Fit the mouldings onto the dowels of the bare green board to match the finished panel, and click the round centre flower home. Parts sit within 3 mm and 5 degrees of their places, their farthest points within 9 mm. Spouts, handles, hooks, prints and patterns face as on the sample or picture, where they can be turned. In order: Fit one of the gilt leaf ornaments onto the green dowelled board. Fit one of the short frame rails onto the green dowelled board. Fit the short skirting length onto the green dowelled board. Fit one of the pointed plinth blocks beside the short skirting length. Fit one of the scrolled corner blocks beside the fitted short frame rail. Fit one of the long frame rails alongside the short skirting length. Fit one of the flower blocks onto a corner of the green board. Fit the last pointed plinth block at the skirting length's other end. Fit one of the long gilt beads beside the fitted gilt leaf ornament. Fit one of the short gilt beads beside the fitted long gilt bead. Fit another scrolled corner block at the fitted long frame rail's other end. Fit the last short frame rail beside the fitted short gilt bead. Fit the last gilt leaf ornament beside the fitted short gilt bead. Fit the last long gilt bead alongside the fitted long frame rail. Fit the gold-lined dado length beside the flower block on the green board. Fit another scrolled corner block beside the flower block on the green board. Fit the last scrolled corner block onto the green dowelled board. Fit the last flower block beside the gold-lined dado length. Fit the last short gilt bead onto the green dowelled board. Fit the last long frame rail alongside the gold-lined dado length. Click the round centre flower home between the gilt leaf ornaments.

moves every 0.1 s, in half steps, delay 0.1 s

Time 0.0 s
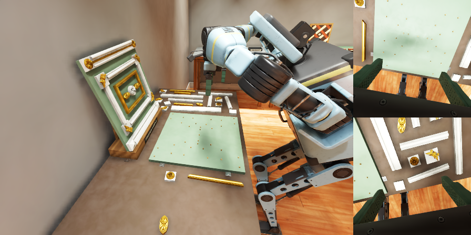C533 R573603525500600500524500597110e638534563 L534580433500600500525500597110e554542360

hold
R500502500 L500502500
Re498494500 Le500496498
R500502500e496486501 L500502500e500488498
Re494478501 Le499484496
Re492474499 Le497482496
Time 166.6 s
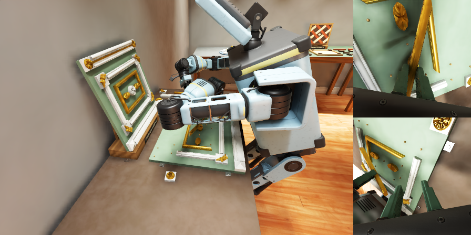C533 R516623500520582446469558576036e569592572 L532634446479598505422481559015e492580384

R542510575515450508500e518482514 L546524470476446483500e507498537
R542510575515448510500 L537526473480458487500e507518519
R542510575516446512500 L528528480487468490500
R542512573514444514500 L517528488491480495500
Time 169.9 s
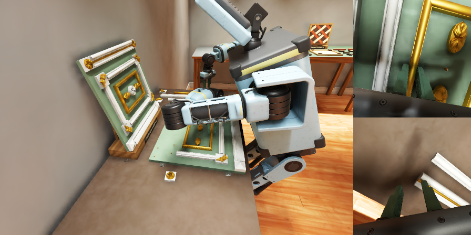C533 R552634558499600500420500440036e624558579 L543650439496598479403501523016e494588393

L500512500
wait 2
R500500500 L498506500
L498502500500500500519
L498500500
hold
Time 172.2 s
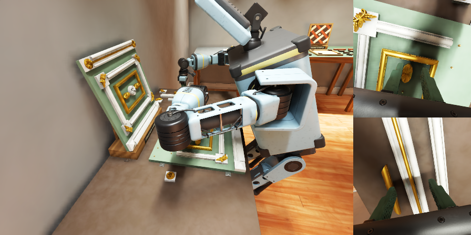C533 R507643568499600500481500402063e585585579 L517634414498599486403501523034e495574348

R500524502 L448494398506500499500e576484371
L456496395506500499500e587490381
L463498392506502499500e597488392
L473500391504502499500
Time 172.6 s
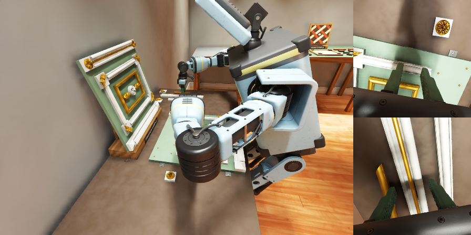C533 R507649568499600500482500402063e584587578 L506633392499600491403501523034e511571320

R500500500 L483500387504500499500
L491502386506500499500
L499504385506500499500
L505506388506500499500
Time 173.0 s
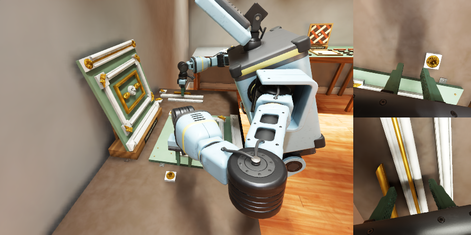C533 R507649568499600500482500402063e584587578 L502633368499600496403500524034e536569302

L511506400504500497500
L513504416504500497500
L510502438
L509502459502500500500
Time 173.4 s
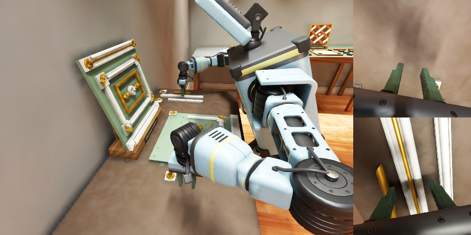C533 R507649568499600500482500402063e584587578 L503634347500600500403500523034e559568294

L503502479
hold
L500500500
hold
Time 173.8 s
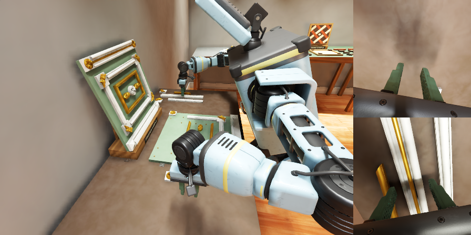C533 R507649568499600500482500402063e584587578 L504634341500600501403500523034e564567293

hold
R500504500
R498510500502500500500
R500512500
R500512500
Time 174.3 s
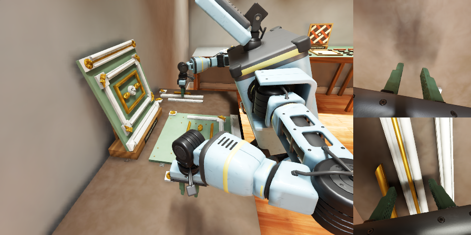C533 R507650568499600501482501402063e584588578 L504634341500600501403500523034e564567293

R500512500
R500512500
R500512500
R500512500
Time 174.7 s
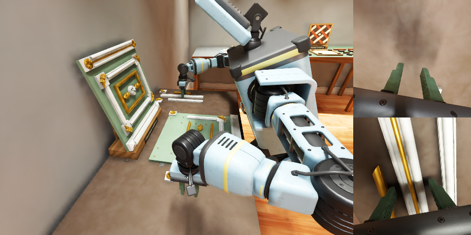C533 R507653568499600501482501402063e584588578 L504634341500600501403500523034e564567293

R500512500
R500510500
R500506500
hold
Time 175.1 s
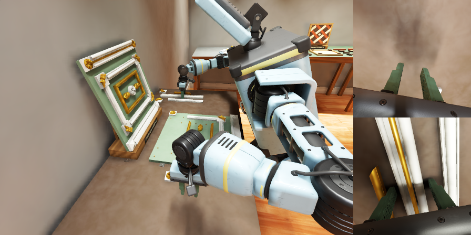C533 R507655568499600501482501402063e584589578 L504634341500600501403500523034e564567293

hold
R500500500500500500471
hold
hold
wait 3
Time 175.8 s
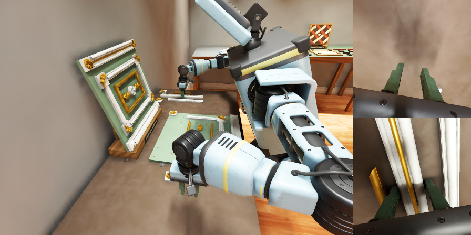C533 R507655568499600501482501402045e584589578 L504634341500600501403500523034e564567293

hold
hold
R500494500
R500482500
R500464500
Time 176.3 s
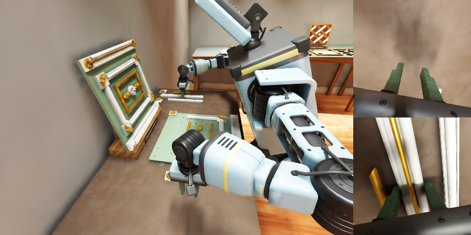C533 R507654568499600501482501402044e584589578 L504634341500600501403500523034e564567293

R500450500
R499444494500502500500
R495448478500508500500
R489456461500514500500
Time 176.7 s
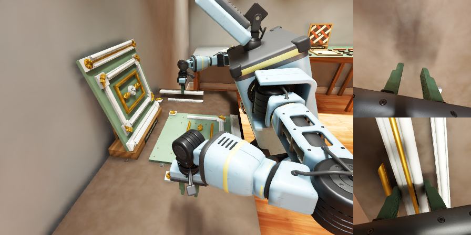C533 R507644567499600501480501402044e584587579 L504634341500600501403500523034e564567293

R482468438500522500500
R477476418500528500500e462504489
R475482400500536500500
R472486393500540500500
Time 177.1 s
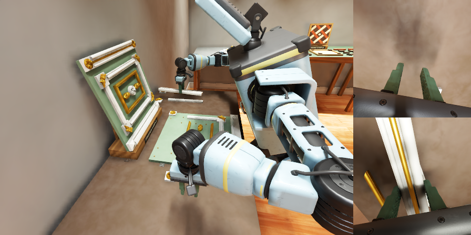C533 R503637553499600502463501407044e578587577 L504634341500600501403500523034e564567293

R469490389500540500500
R469490387498540500500
R471494387498542500500
R471496389500542500500
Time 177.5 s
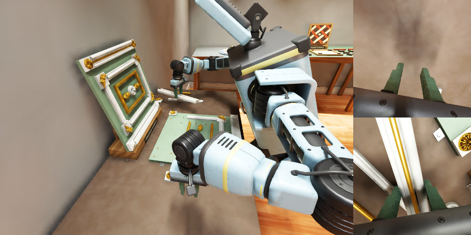C533 R497635528499600501436500423044e564592570 L504634341500600501403500523034e564567293

R471496387500540500500e426504447
R469496389500540500500e428494445
R469498387498542502500e429496439
R471502387498542500500e431492435
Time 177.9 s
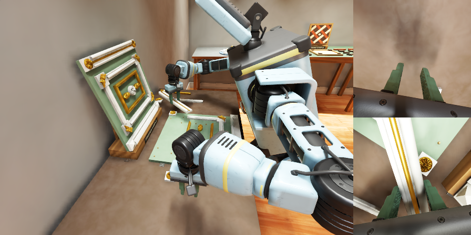C533 R491634507499600501418500443044e548593558 L504634341500600501403500523034e564567293

R471502387500542500500e434494426
R469502389500540502500e440504415
R469506389500540502500e447510408
R471506389498542500500e453508405
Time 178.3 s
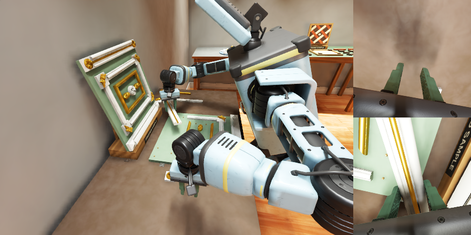C533 R484635479498600501403499475044e534593541 L504634341500600501403500523034e564567293

R471508389498542500500
R472510393500540502500
R475514404500534502500
R480518424500528500500
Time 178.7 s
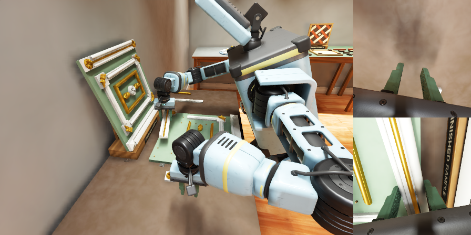C533 R478637455498600501400498505044e525595520 L504634341500600501403500523034e564567293

R485524446500520500500
R489526465500512502500
R496526484498506502500
R499522496498502500500
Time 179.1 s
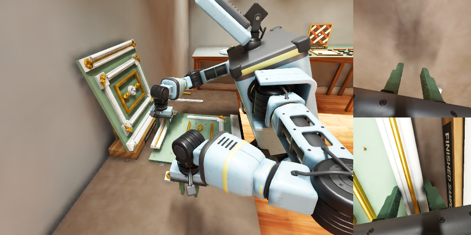C533 R475642445498600501402497519044e523596506 L504634341500600501403500523034e564567293

hold
R500502500
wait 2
R502500500
R502506502
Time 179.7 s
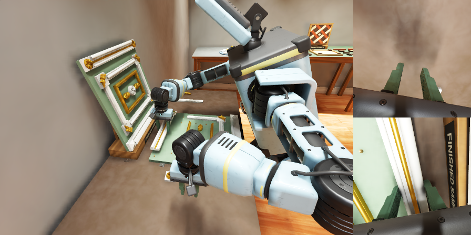C533 R475645444498600500402498519044e523598506 L504634341500600501403500523034e564567293

R503510504
R500510502502500498500
R500510500
R500510500
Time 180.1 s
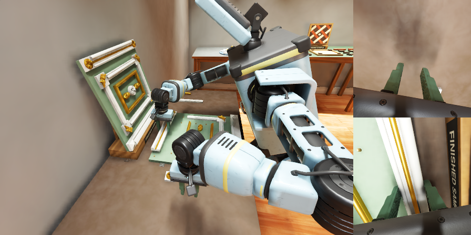C533 R475646445498600501402498519044e524598506 L504634341500600501403500523034e564567293

R501508504
R501506504
R500506502
R500508500
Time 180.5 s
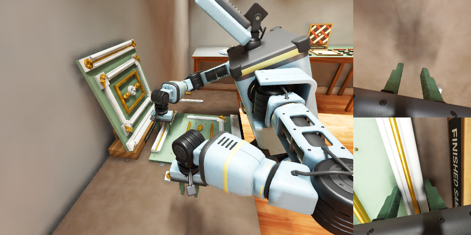C533 R475648445499600501402499519044e524599506 L504634341500600501403500523034e564567293

R500508500
R500508500
R500514500
R500518500
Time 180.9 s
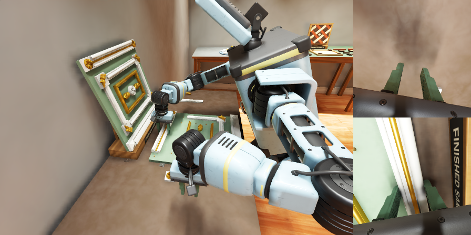C533 R475649445499600501402498519044e524600506 L505634341500600501403500523034e564567293

R500520500500500500500
hold
hold
R498500500 L498500500
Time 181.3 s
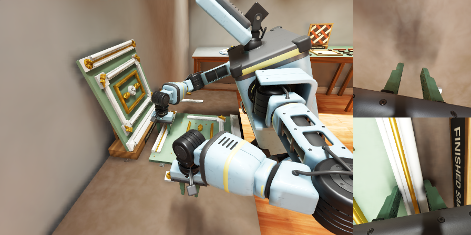C533 R476650445498600501402498519045e525600506 L505634341500600501403500523034e564567293

R500500500
hold
L500500500
hold
hold
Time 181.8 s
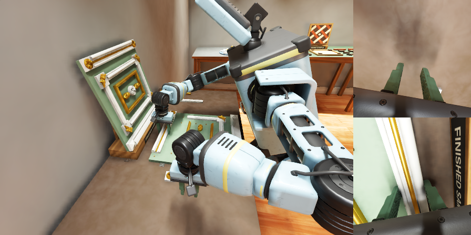C533 R475650445498600501402498519044e525600506 L504634341500600501403500523034e564567293

hold
R500500500500500500518
hold
hold
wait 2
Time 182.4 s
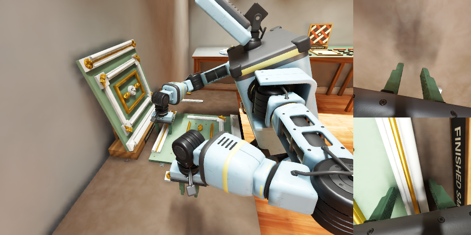C533 R475650445498600501402498519062e525600506 L504634341500600501403500523034e564567293

R500490500
R500478500
R500466500
R501460504500502500503
R506460517498508500500
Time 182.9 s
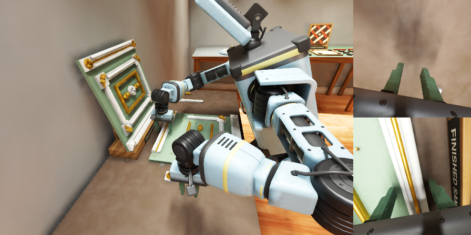C533 R476646445498600501402498519062e524599506 L504634341500600501403500523034e564567293

R511464535498514500500
R516472560498524500500
R517476580496534501500e520496586
R518484605494544503500e528490607
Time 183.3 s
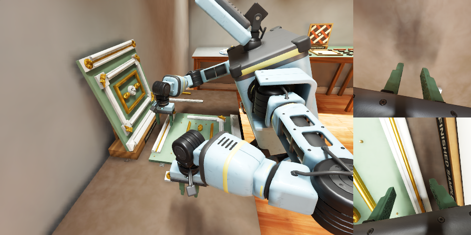C533 R478638453498600499405498530065e525598514 L504634341500600501403500523034e564567293

R516486619492550503500e543498611
R510490624492552503500e552506602
R503492625495552505500
R495496626497552504500
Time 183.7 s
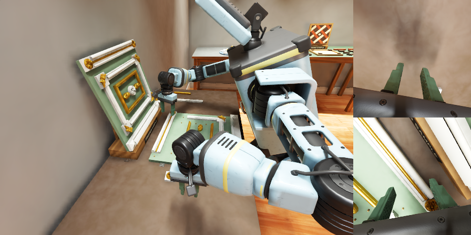C533 R481635477494600495421499562065e533597538 L504634341500600501403500523034e564567293

R486498625497552504500
R478502624497550504500
R473502627497552506500
R466504624497552506500
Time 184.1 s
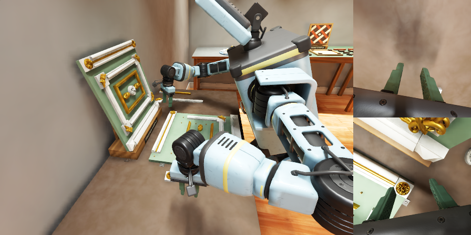C533 R477634505488599495451499587065e545597553 L504634341500600501403500523034e564567293

R460506620499552506500
R453508619501552508500e510486517
R449510616501550508500e501488506
R449516604501544508500e491498493
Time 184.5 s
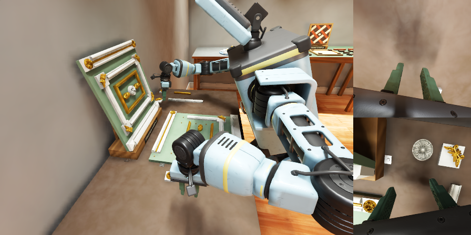C533 R468636531482598499489499599065e550596559 L504634341500600501403500523034e564567293

R455524587501538506500
R466532563503528504500
R475534540503520504500
R486536518
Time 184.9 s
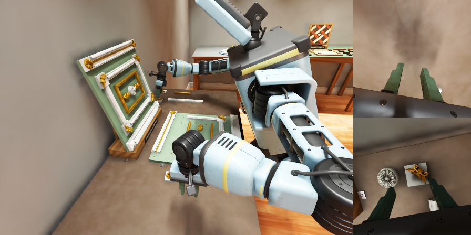C533 R459640551478598504518499598065e547595557 L504634341500600501403500523034e564567293

R495534505
R498520500
hold
hold
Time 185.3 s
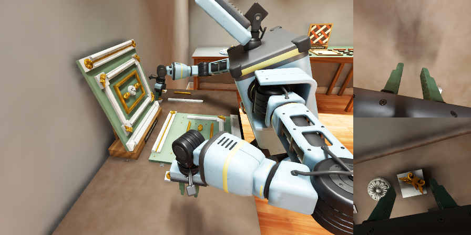C533 R457647553478597506522499598065e547597555 L504634341500600501403500523034e564567293

R500500498
R500504498
R500510498
R500512498
R500510498
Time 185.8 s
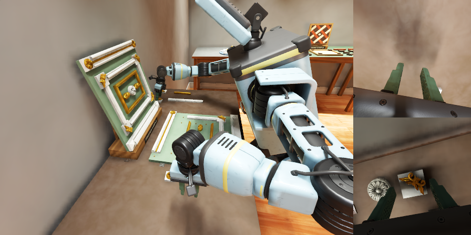C533 R457648553477597506521499598065e547598554 L504634341500600501403500523034e564567293

R500510500
R500510500
R500512500
R500510500
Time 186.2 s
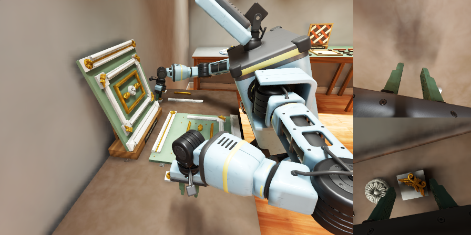C533 R457650553477597506521499598065e547599554 L504634341500600501403500523034e564567293

R500510500
R500510500
R500510498
R500508500
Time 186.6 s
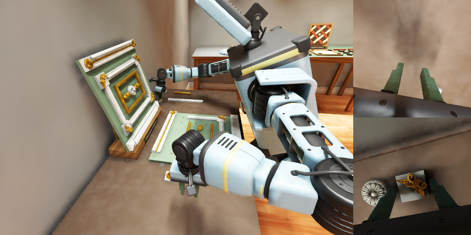C533 R457652553478597506521499598065e547600553 L504634341500600501403500523034e564567293

R500506500
hold
hold
hold
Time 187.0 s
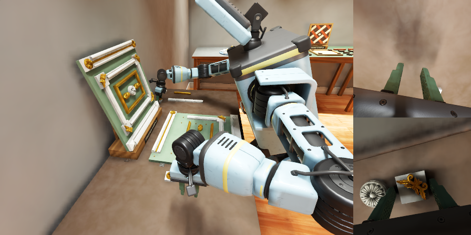C533 R456653553477597506521499598065e547600553 L504634341500600501403500523034e564567293

R500500500500500500477
hold
hold
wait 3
R500492500
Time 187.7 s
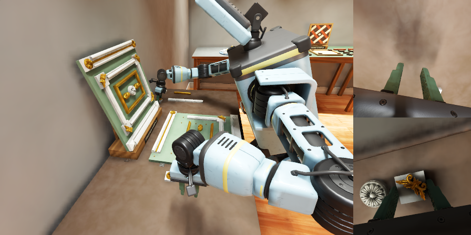C533 R456653553477597506521499598053e547600553 L504634341500600501403500523034e564567293

R502480502
R502464502
R500452500
R505448491
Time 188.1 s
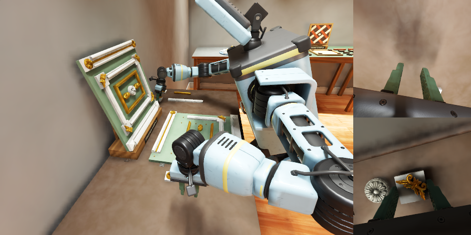C533 R457648553477597506521499598053e547599554 L504634341500600501403500523034e564567293

R513452478
R527458460
R538468440
R552480422e525508519
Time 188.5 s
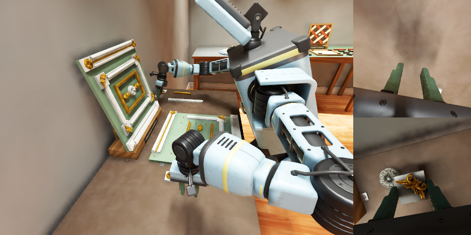C533 R461638546477597506521499598053e549597557 L504634341500600501403500523034e564567293

R560486407
R567490400
R569494396498498498500
R569500396
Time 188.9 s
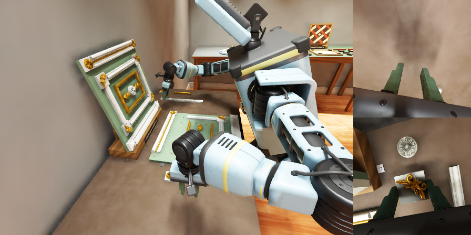C533 R475635526477597506521499598053e554600560 L504634341500600501403500523034e564567293

R569504396
R569506394
R567506394500498500500e481504482
R563510401e474482489
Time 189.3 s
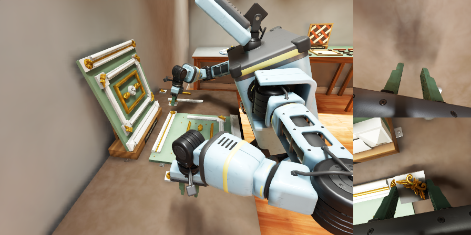C533 R491636504477597505521500598053e554605557 L504634341500600501403500523034e564567293

R555516416e474488483
R544522434e478494483
R532524449e484498484
R518526469e494506489
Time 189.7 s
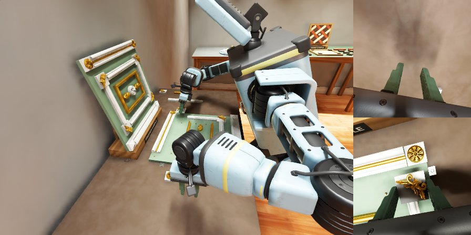C533 R502639487477597505520500598053e549603554 L504634341500600501403500523034e564567293

R508528487e501512496
R502520498
R500508502
hold
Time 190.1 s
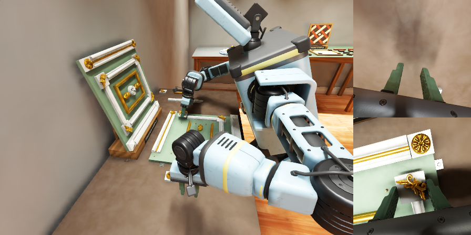C533 R504644485477597504520501598053e548605552 L504634341500600501403500523034e564567293

hold
hold
R500504500
R502508500
R502510500
